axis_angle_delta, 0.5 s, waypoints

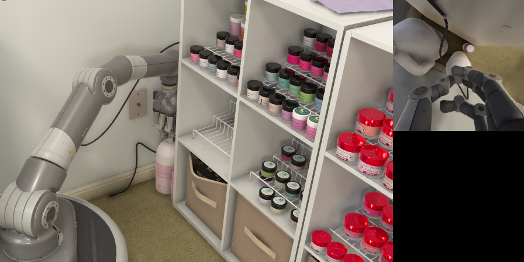R 514 575 264, 1 1 -100, -68 -73 -2, 15, tips 0 -20 176, 30 -6 165, 0 19 177, -30 -23 136. Camera 202 -1035 1247, 22 83 -51, 97 -22 6

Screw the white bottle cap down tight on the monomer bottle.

position: 0.0 0.1 -0.4; rotation: -0.51 0.44 -0.74 1.4; gripper: 0.0; thumb: 0.0 0.5 -0.1; index: 0.0 0.1 0.1; middle: 0.0 -0.5 0.1; ring: 0.0 0.0 0.1
